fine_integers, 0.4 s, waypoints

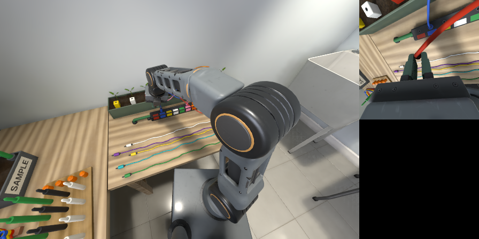R 436 295 175, 22 24 -95, 19 -96 -20, 13. Base. Head 1 53. Camera 14 168 603, 60 1 -80, 2 -100 0
43622,29467,17537,-28860,-2436,-3584,1339,0,0,0,172,9238

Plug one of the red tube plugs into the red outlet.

45502,31083,11057,-28394,-6598,-7441,0,-3,0,2,163,9236
